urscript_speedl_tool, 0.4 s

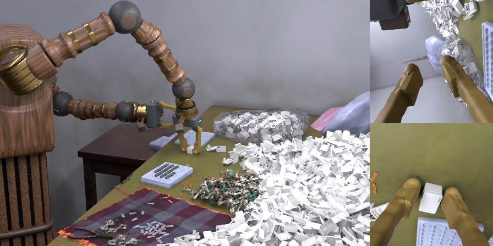R 10 698 1858, 9 98 15, -85 0 53, 28. L -18 625 1952, 93 0 -36, 0 100 0, 24. Camera 714, 0 31 95, 100 1 0

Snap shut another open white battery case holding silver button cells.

speedl(in_tool([0.006, -0.043, -0.089, 0.00, 0.00, 0.03]), a=5) # right
rq_move(184) # right
speedl(in_tool([0.000, 0.000, 0.000, 0.00, 0.00, 0.00]), a=5) # left
rq_move(193) # left
